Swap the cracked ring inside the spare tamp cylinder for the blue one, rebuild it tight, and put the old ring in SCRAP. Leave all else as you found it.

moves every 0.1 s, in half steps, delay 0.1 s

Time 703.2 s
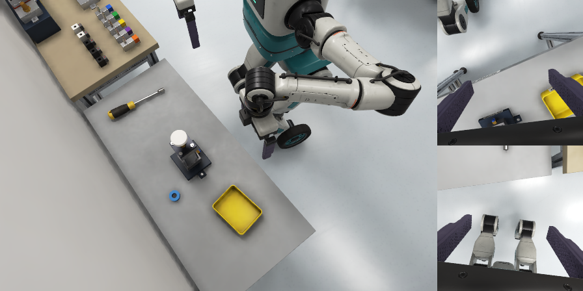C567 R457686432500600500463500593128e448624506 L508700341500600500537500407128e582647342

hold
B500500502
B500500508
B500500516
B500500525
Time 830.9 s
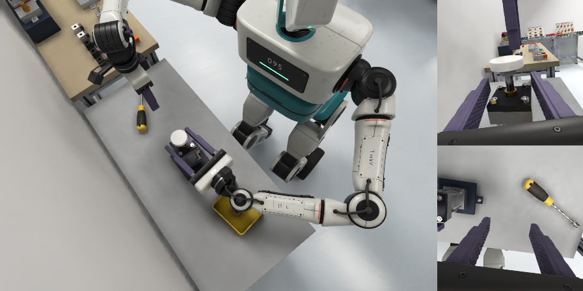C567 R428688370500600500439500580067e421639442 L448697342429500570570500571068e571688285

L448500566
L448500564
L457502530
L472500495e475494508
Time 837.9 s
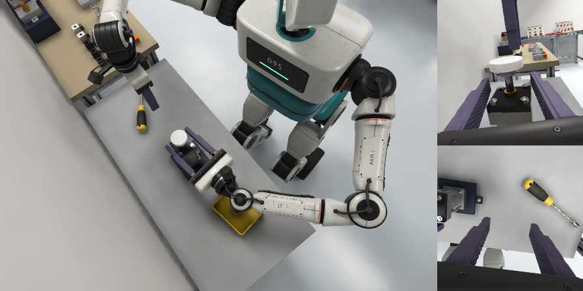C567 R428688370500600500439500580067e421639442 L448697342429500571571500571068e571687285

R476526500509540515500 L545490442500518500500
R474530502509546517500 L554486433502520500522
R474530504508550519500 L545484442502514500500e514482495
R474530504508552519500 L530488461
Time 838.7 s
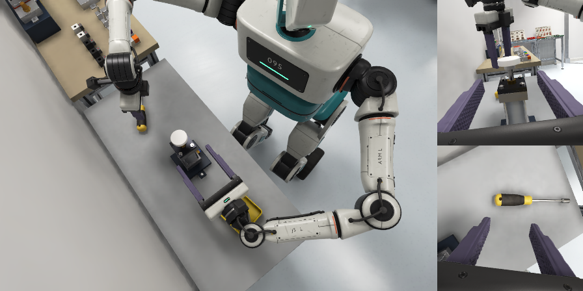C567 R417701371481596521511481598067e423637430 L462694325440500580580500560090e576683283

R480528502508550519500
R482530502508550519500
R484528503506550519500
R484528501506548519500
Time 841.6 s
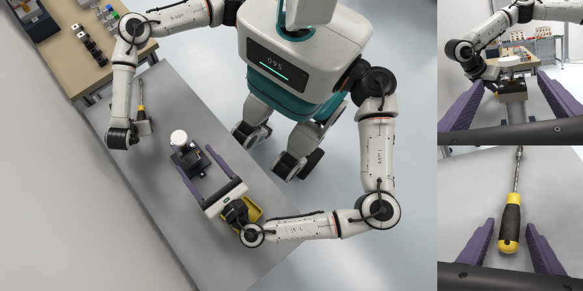C567 R406735376491579561599501513054e425654404 L461694325440499580580500560090e576683283

hold
hold
R500500500500500498467
hold
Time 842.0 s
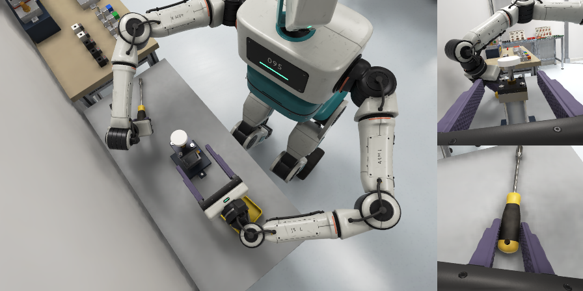C567 R406735376491579561599501513033e425654404 L461694325440499580580500560090e576683283

hold
hold
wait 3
R502480498
R505458494498500500500
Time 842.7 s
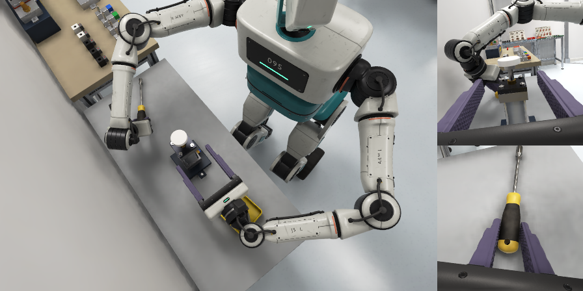C567 R406735376492579561599500513033e425654404 L461694325440499580580500560090e576683283

R519442486490496497500
R536434475483492492500
R549424464475490488500e503446536
R558418459469488485500e504446541
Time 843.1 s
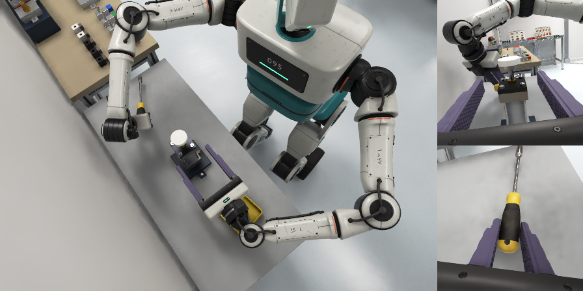C567 R412721372492585552598498518033e425644410 L461694325440499580580500560090e576682283

R562412459465486483500
R564410462465486483500
R563408466463484483500
R563408470462484480500
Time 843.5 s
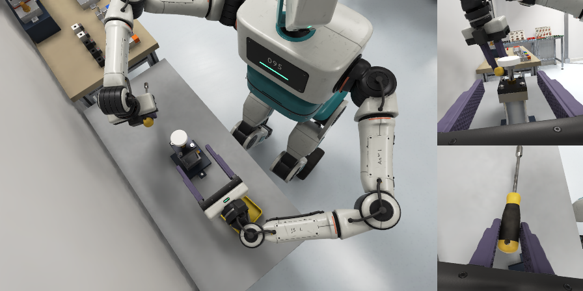C567 R426702363499596526595493530033e425635422 L461694325440499580580500560090e576683283

R561406473460482480500
R558406475460482480500e501484556
R558408481458482480500e499490558
R556410485456482478500e495504558
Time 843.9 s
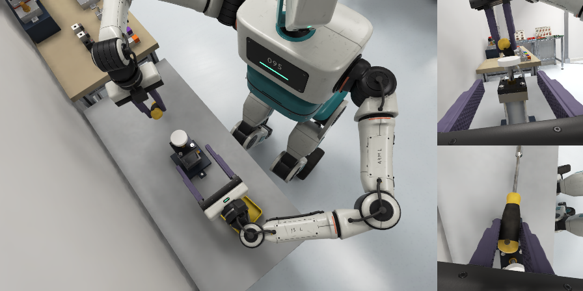C567 R437684358510600500590491543033e425632431 L461694325440499580580500560090e576683283

R549416488456480478500e493514556
R545422492456480480500
R541430496456482480500
R538438497458482480500
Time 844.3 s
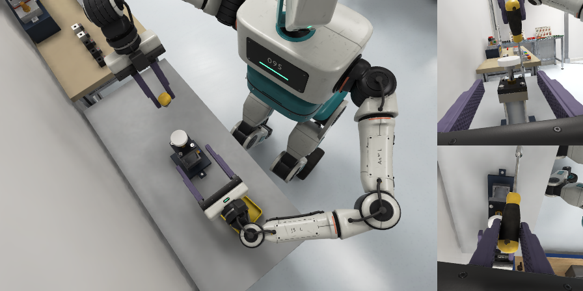C567 R449665355527591469581496558033e424635444 L461694325440499580580500560090e576683283

R534446497458480478500
R528452499458482480500
R520466500467486485500
R514478499477490490500
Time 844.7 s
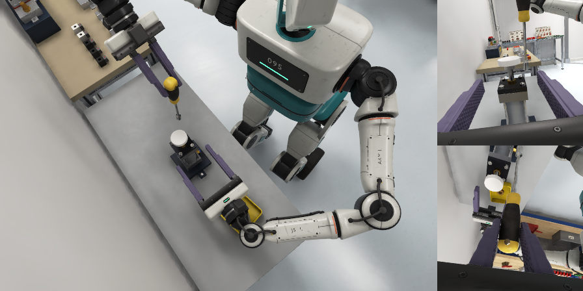C567 R456653355546572447572505569033e421643455 L461694325440499580580500560090e576683283

R508490499489494493500
hold
hold
R503504492496500504500
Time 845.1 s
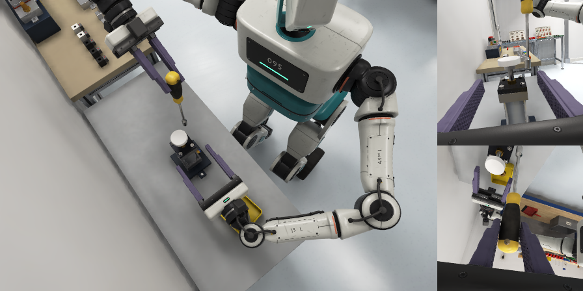C567 R458650355552563442569509572033e421647458 L461694325440499580580500560090e576683283

R507508485491500505500
R510508481491502505500
R510508483493502505500
R505510490e502496504
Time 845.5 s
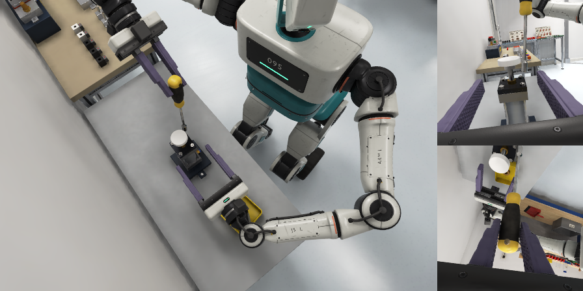C567 R460652351549562439569515571033e421648458 L461694325440499580580500560090e576683283

R500512496
R496508498
R496504496
R497500494
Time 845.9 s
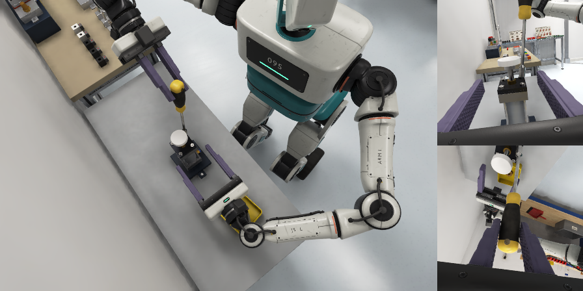C567 R460654350549562438569516570033e421647458 L461694325440499580580500560090e576682283

R497500492
R497500494498500500500
hold
hold
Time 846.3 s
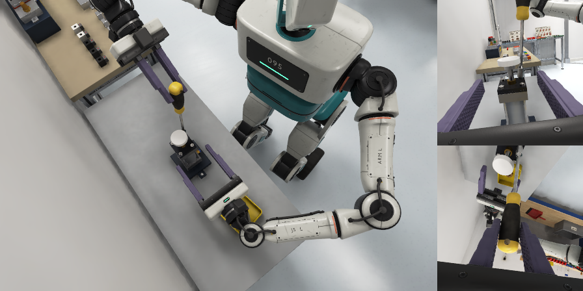C567 R459654349549562439569515571033e420647457 L461694325440499580580500560090e576682283

hold
R496498496
R495498491
R491500483502500496500
R486500479509500493500
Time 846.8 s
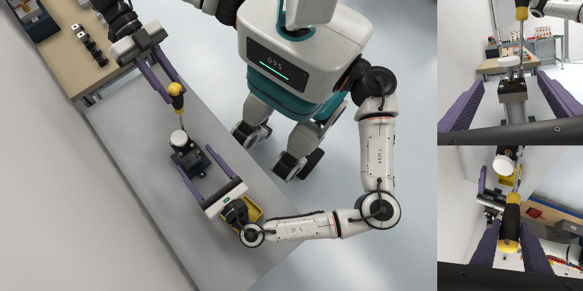C567 R459654349550562440569514571033e420646454 L461694325440499580580500560090e576682283

R484500476513500489500
R488502479513504489500
R493502487507518495500
R498500496502532498500
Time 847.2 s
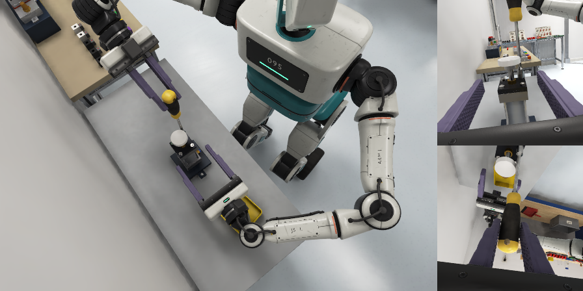C567 R456654344553564445570502571033e420644448 L461694325440499580580500560090e576682283

R500498500500538498500
R500498500500538498500
R500498500500536498500
R500498500500536498500e514484525
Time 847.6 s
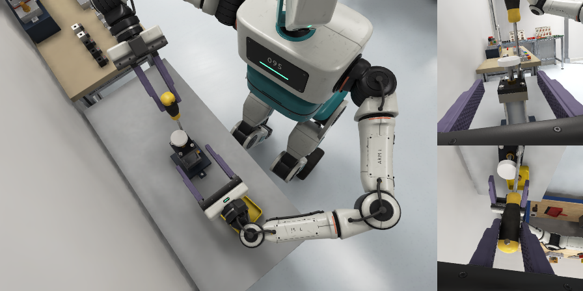C567 R455654343538564433586502550033e421644455 L461694325440499580580500560090e576682283

R500498500500538498500
R500498500500538498500
R500498500500538498500
R500498500500540496500
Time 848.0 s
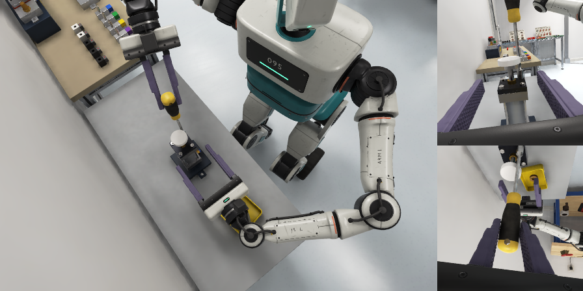C567 R455654343517564425597502524033e424640460 L461694325440499580580500560090e576683283

R502498500500540496500
R502498502500534496500e518464498
R502498502500508496500
R502496502500484496500
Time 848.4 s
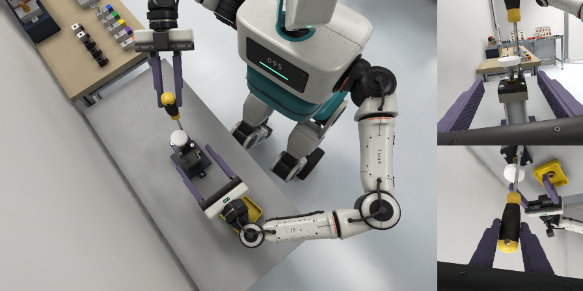C567 R455654343496564423600502497033e427634461 L461694325440499580580500560090e576682283

R502490500500484496500
R504488500
R508486501502492498500
R508486501500484500500
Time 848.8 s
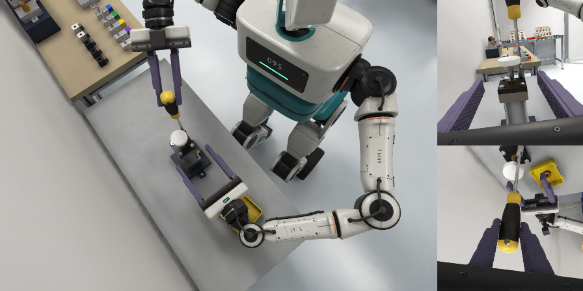C567 R456652343504564423600501506033e426635460 L462694325440499580580500560090e576682283

R512492501498476502500
R518498502498468502500
R522500500500464502500
R522500500500464502500
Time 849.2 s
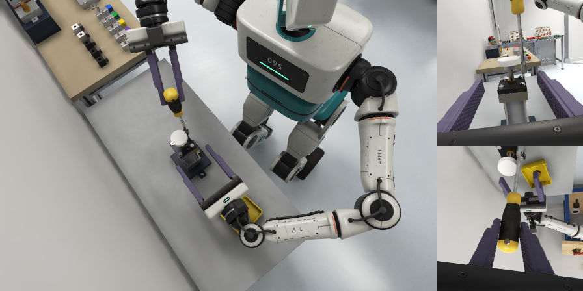C567 R459651344519564425597502526033e424639459 L461694325440499580580500560090e576682283

R522500502500464502500
R522500502500464502500
R518500498500464502500
R515500493500464500500e493500465
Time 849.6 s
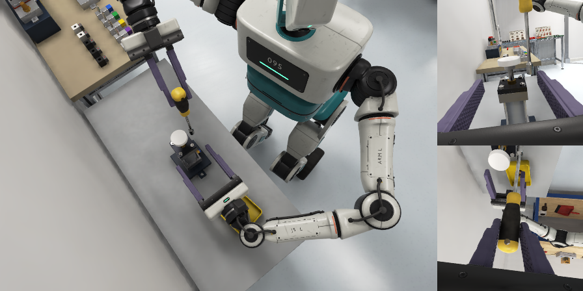C567 R463651344535564432588503548033e423641455 L461694325440500580580500560090e576682283

R505500484504464498500
R498500476508466497500
R495502467508466497500
R495502465508466497500
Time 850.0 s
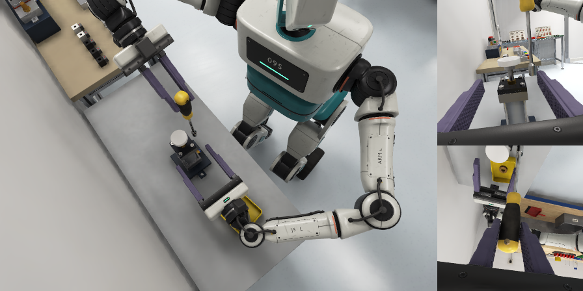C567 R464651340555566449569499572033e421640439 L461694325440499580580500560090e576682283

R495502465509466495500
R495502465509466495500
R495502463510466495500
R497502464510468497500
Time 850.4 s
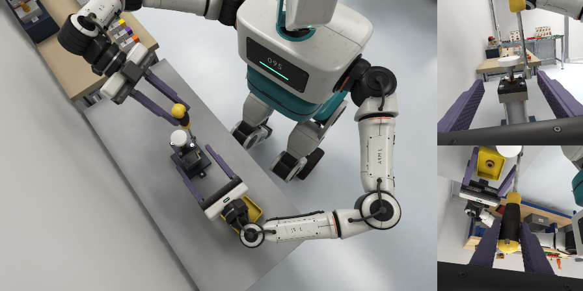C567 R463651333567567467550492586033e423639423 L461694325440500580580500560090e576682283

R493504471506476497500
R487504483504484498500
R491502493502492498500
hold
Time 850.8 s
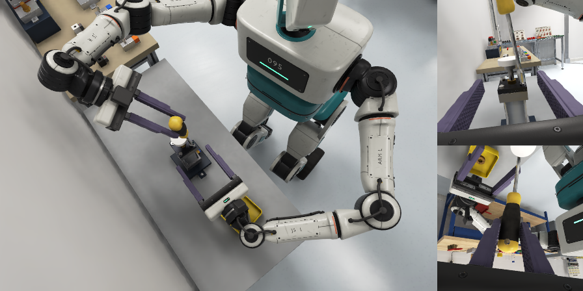C567 R462652327574566485532486594033e431639403 L461694325440500580580500560090e576682283

hold
hold
R501498512494500501500
R502496524488502503500
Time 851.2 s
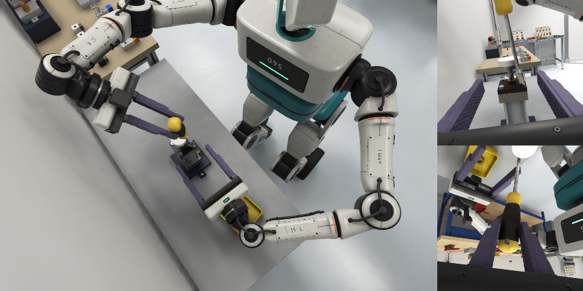C567 R461652327574566486530486594033e430640404 L461694325440499580580500560090e576682283

R501494532484502503500
R503496534484502501500e470504564
R503498532484502501500e474506566
R503498532484502503500
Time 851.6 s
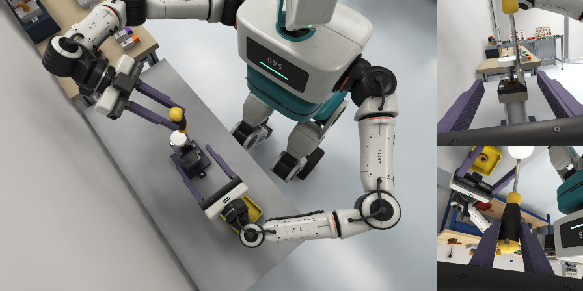C567 R462652334572565477532498595033e423641418 L461694325440499580580500560090e576682283

R503498532482500502500
R503500532484500501500
R501502530486500501500
R502504524486502501500
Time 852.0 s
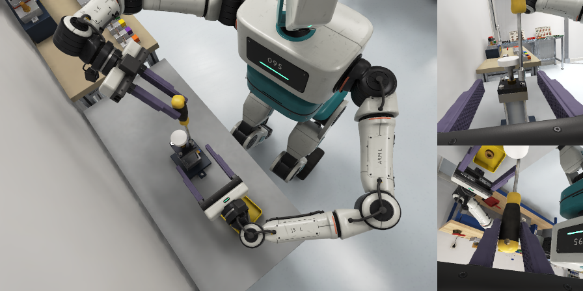C567 R463651341571562467533511594033e419645431 L461694325440499580580500560090e576682283

R501508514
R499510506498500500500
R500506496
R501502492
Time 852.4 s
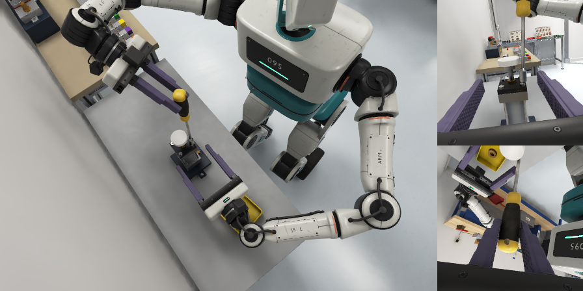C567 R463653344571561464534516593033e418647435 L461694325440499580580500560090e576682283

R499502492
R497500492
R497500492
R497500488500500502500
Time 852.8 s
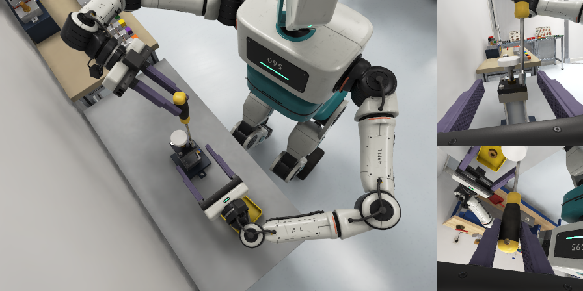C567 R463653342571561465534515593033e419646433 L461694325440499580580500560090e576682283

R498500482506500501500
R496500476512502499500
R494502473514502499500
R494502475514504499500
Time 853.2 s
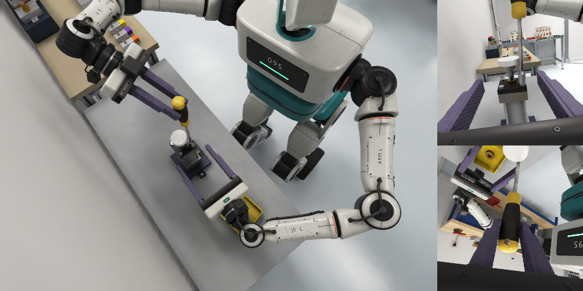C567 R462653339572563469533508594033e420645427 L461694325440499580580500560090e576682283

R495502484510516499500
R499500494504532500500
R498498502498538502500e492492568
R498498502498538502500
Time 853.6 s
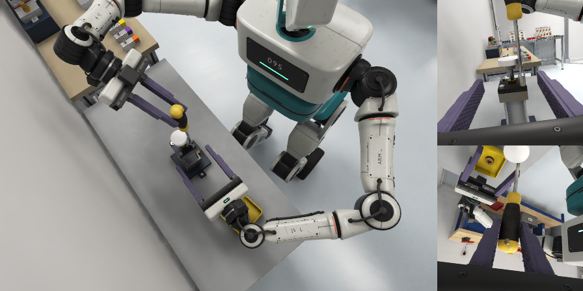C567 R462654335567564462548501588033e420643430 L461694325440499580580500560090e576682283

R498498500502538500500
R498498500502538500500
R498498500502538502500
R498498500502540502500
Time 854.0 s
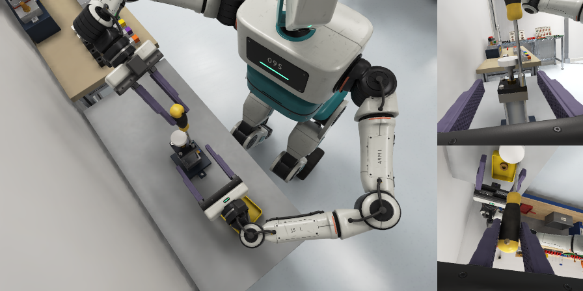C567 R462654335556563447568501573033e420642440 L461694325440499580580500560090e576682283

R498498500502540500500
R498498502500538500500
R498498502500538500500e517474534
R498498500502536500500
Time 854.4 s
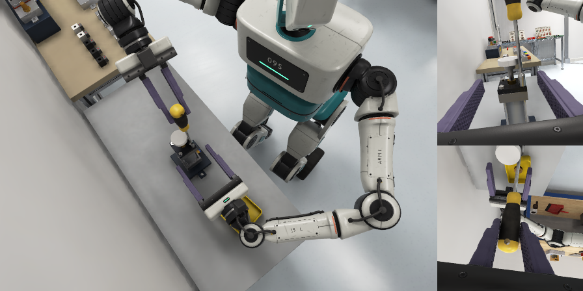C567 R461654335536563431588501548033e422639450 L461694325440499580580500560090e576682283

R500498500502512500500
R500496502502486500500
R500490502502484500500
R500486502
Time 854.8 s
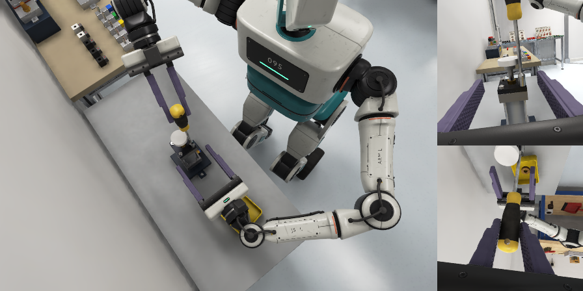C567 R461654335533563430590501543033e423638451 L461694325440499580580500560090e576682283

R502486496
R501488486500504502500
R499494468502508500500
R494498453504512500500
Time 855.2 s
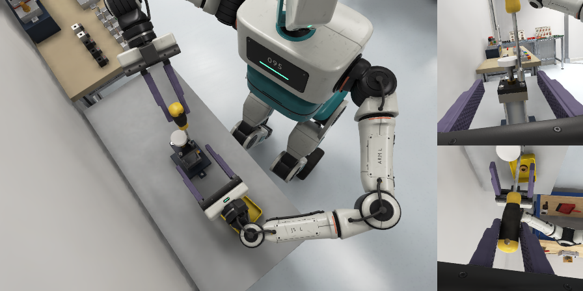C567 R461651333533564431590501544033e424635446 L461694325440499580580500560090e576682283

R476502458506514497500
R456502474505514490500
R445504489503512484500
R442504495503510484500
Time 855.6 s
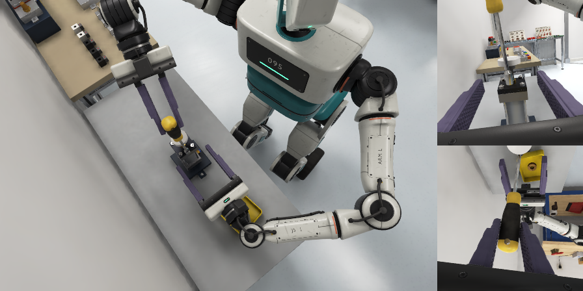C567 R456651325529566431593497536033e424633441 L462694325440499580580500560090e576682283

R452502498503508488500
R464502501503508492500
R480500500502504496500
hold
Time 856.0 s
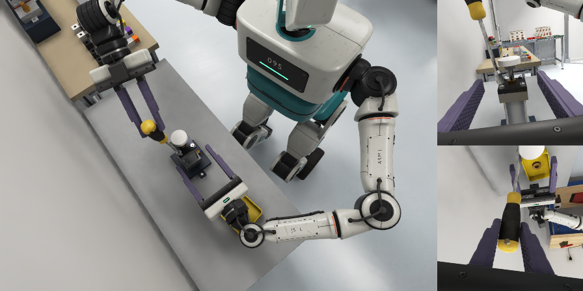C567 R446652325531565431595487530033e422637441 L461694325440499580580500560090e576682283

R502500500500500500500
hold
hold
R498506500500498498500e502498502
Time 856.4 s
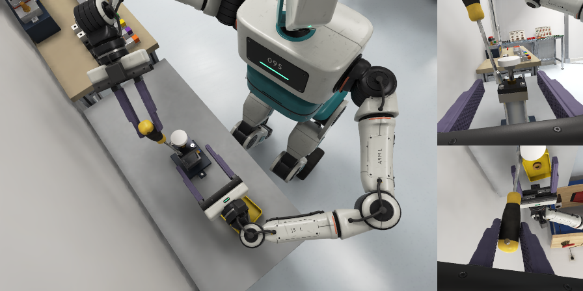C567 R445652325531565431595486529033e422637441 L462694325440499580580500560090e576682283

R500510498498498498500
R504508500
R506504505
R508500505
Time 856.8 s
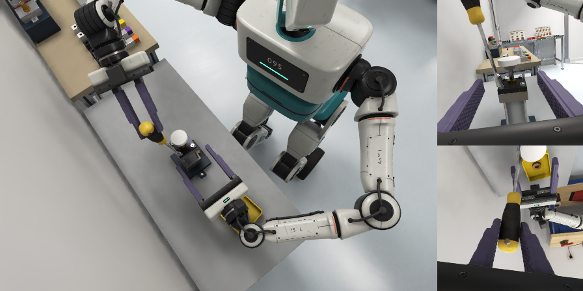C567 R446654325532564431594485530033e422637442 L461694325440499580580500560090e576682283

R510500505
R510500505
R512500505
R517500508500498504500
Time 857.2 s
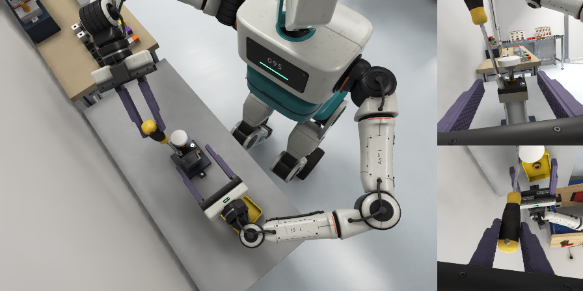C567 R447654326531564430595488530033e423637443 L461694325440499580580500560090e576682283

R525500512495498510500
R527500514493500511500
R523500512493502511500
R513500507497514508500
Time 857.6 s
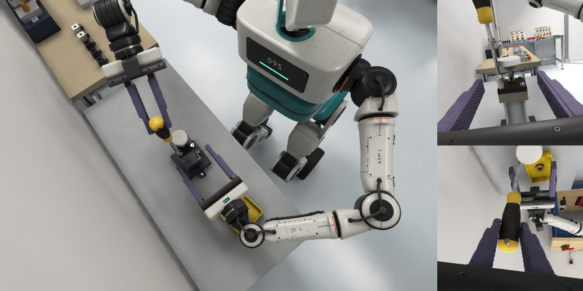C567 R451654328525563427595497530033e423636447 L461694325440499580580500560090e576682283

R504500502500530500500
R500500500500536498500
R500500500502538498500
R500500500502540498500
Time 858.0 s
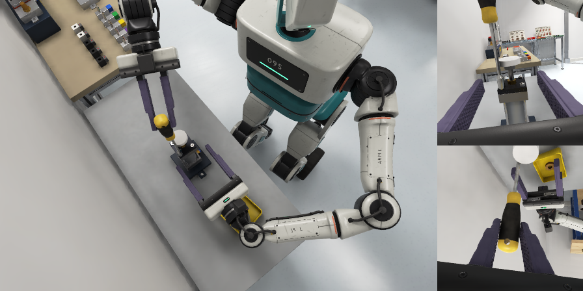C567 R452654329509563423599501513033e426632450 L461694325440499580580500560090e576682283

R500500502502540498500e535448495
R500500502502540498500
R498500502502540496500
R498500502502540496500
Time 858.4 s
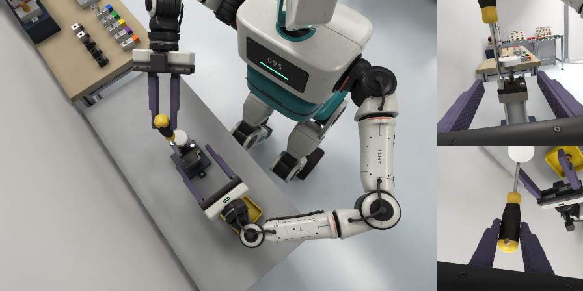C567 R452654329484563424598501480033e435619448 L461694325440499580580500560090e576682283

R500500502502540498500e532462461
R502500502502542498500
R500500502502536498500e528472454
R502500502500512498500e494506477
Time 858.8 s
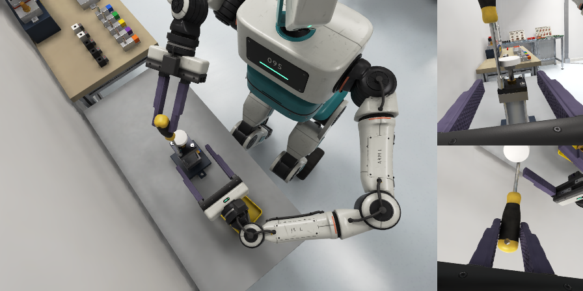C567 R452654329463563431589501454033e441612440 L461694325440499580580500560090e576682283

R500498502500488496500
R500492502500484496500
R500486500
R494486499502500498500
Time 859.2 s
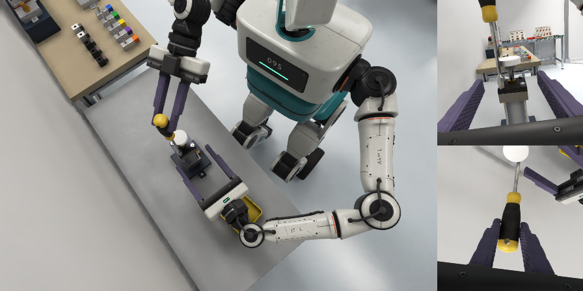C567 R451653329467563430590500457033e437616441 L461694325440500580580500560090e576682283

R480488500502506498500
R459494504502510496500
R447498511501512494500
R451502532495514490500
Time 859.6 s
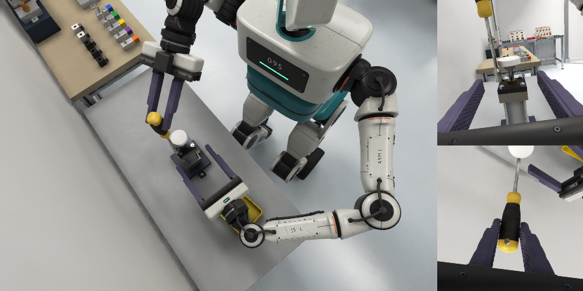C567 R447651329466565432589499454033e437616441 L462694325440499580580500560090e576682283

R463504551491514485500
R475504552491510487500
R486504541493508489500
R494502522
